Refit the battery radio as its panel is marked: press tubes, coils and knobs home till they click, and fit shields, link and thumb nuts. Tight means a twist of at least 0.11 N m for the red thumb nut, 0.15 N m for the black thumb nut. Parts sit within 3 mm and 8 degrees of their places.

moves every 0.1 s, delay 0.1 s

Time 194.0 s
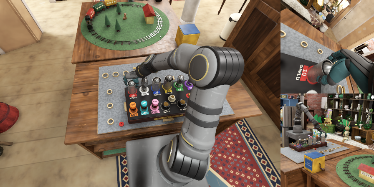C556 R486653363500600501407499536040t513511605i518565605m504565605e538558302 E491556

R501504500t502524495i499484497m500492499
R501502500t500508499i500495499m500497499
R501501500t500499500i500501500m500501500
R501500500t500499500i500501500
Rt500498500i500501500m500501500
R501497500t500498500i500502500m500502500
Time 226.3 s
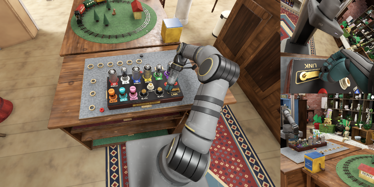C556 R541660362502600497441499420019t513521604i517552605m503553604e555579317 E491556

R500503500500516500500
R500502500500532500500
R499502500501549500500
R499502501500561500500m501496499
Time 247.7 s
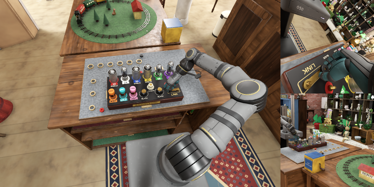C556 R541661362500600500407500463020t513523605i518557605m504556605e582591303 E491556

R499501500500565500500t500507498i500497499m500498500e513468454
R499501500500569500500t501508498i499496499
R499501500500570501500
R499501501500570501500t502509498i499495499m500498499
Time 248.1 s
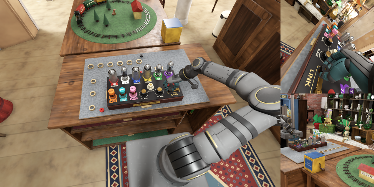C556 R540662362501600500407501536020t512523604i518556605m504555605e584580289 E491556

R499501501500570501500t502510498
R499502501500569500500t502511497i500494498m500497499
R499502501500562500500t502512497m500498499
R500501501501553500500
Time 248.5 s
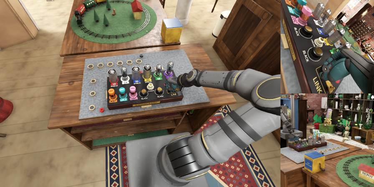C556 R540662362500600498459501591019t512524604i518556605m503555605e567561287 E491556

R500501502501546499500e425470509
R500500503501542499500
R500500503501540499500
R500499503501540499500e449493504
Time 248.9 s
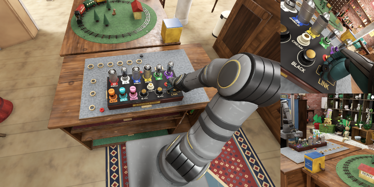C556 R540662362499600499508501600019t512524604i518556605m503556605e545553290 E491556

R501499503501541499500
R501500503501549499500
R501501503500558500500t503512497i500495499
R500502502499565500500
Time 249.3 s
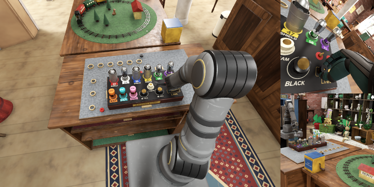C556 R541661363500600502558499582020t512521605i518554604m503554604e534553293 E491556

R499503501499569501500i500498500
R499503501499570501500
R499503501499570500500
R499503501499570500500
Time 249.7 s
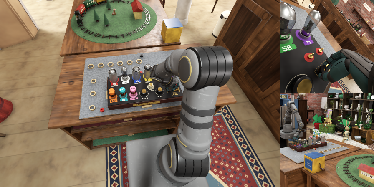C556 R541661363500600501599500517020t512521605i518554605m503553604e531559303 E491556

R499502501499569500500t503511497
R500502502499560501500t501504499i500499500
R500502502499548501500t500499500i500501500
R500502502500530501500t500498500m500501500
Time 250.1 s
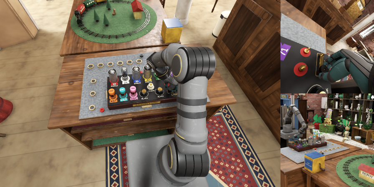C556 R541661362501600500586499449021t512520605i518554605m503554604e531568313 E491556

Rt501498500i500502500m500503500
Rt501498500i500503500m500504500
R499502502500501500500t500495500i500505500m500506500
R500502501t500497500m500505501
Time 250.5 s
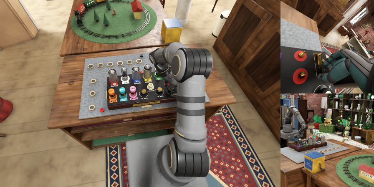C556 R541661363500600500578500438028t512517605i518558605m503558604e532570315 E491556

R500502501500500500500t500499499i500503500
R500501501500495500500m500502501
R500501501500485500500i500501500
R500501501500469500500t500501500
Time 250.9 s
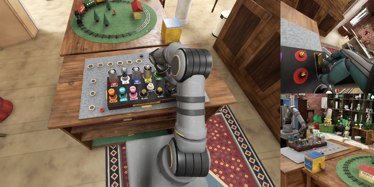C556 R541661363500600500581500442032t512516604i518561605m503561605e532569315 E491556

R500501500500452500500
R500501500500440500500i500501500
R499501500500433500500
R499501500500430500500
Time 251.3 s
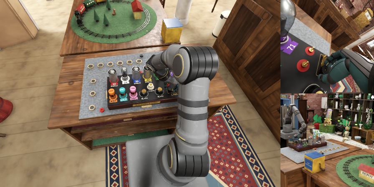C556 R541661363500600500600500498032t512517604i518562605m503561605e531562307 E491556

R499501500500429500500
R499501500500430500500
R499501500500431500500
R498501499500436500500
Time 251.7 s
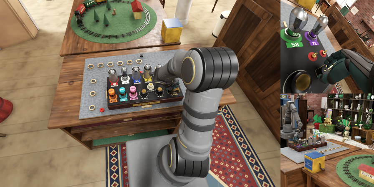C556 R541661364500600501571499570032t512517604i518562605m503561605e533554295 E491556

R498502498499444500500
R499503497499453500500
R500504497499459500500
R501504498499461500500
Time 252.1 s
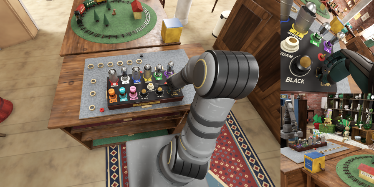C556 R540661363500600501521499598032t512517604i518562605m503561605e539552291 E491556

R501503499499461500500
R501501500500461500500
R501499502501459501500
R501498503501451501500e575534484
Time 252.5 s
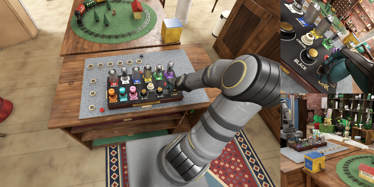C556 R540662362500600499477501597032t512517604i518562605m503561605e558556288 E491556

R502498503501442501500
R502498503502434501500
R503499502501431501500
R503501501501430501500
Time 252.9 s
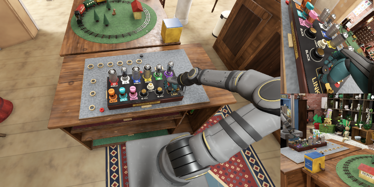C556 R540661363500600500420500560032t512517604i518562605m503561605e580573287 E491556

R502502500500430500500
R501503499499429500500
R500502499499429500500t500502500i500498500m500497500
R500502499499429500500t500505500i500496500m500495500
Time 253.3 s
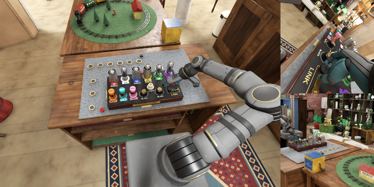C556 R541661363500600501401500484031t512517604i518561605m503561605e583588299 E491556

R500501499499431500500m500495500
R500501499499441500500t500504500i500496500m500495500
R499501500499455499500t500504500i500496500m500495500
R499501500499482499500t500504500i500496500m501500500
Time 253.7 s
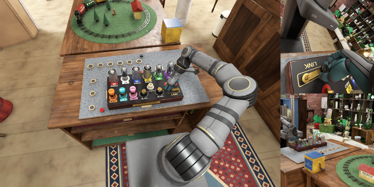C556 R541661362499600500434500425021t513522604i518557605m503555606e575595312 E491556

R499501500500509499500t500499500i500501500m500499500
R500501500500536500500t500503499i499499499m500498499
R500501500500554500500t500507498i499496499m500496499
R500501500500565500500t501508498
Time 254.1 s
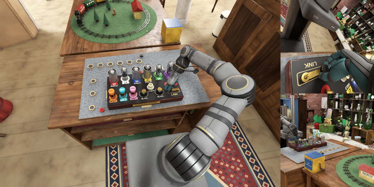C556 R541662363500600500418500443020t512523604i518557605m503555605e578592308 E491556

R499500500500570500500t501508498i500495499
R499500500500571501500t502509498i500494499e515466449
R499500500500571501500
R499501500500571501500t502511497i500494498m500496498
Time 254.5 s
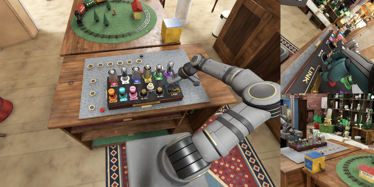C556 R540661363501600500402501517019t512523604i518556605m504554605e584582293 E491556

R499501500500571501500
R499501501500571501500m500496499
R499501501500569500500
R499501501501561500500
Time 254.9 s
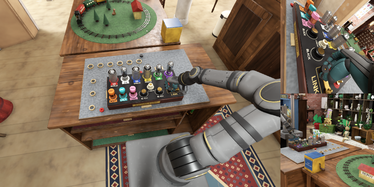C556 R540662363500600499444501583019t511523604i518555604m503554605e572565286 E491556

R500501501501553499500
R500501501501547500500e426471509
R500500502501544500500e431480508
R500499502501542500500e441487505
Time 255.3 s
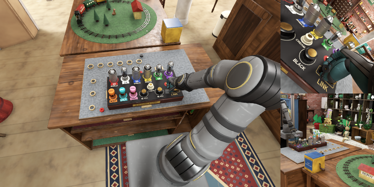C556 R540662363499600499498501600019t512523604i518555605m503554605e549554290 E491556

R500499503501541499500
R500499503501544499500e465498505
R500500503500553499500
R500501502499562500500
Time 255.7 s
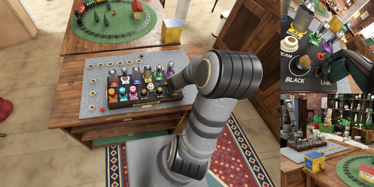C556 R541661363500600502547499588019t511521604i518553604m503552605e536553292 E491556

R499502501498567500500t504513497i499498500m500499499
R499502500498569500500
R498502500499570500500
R498502501499566501500t505514497
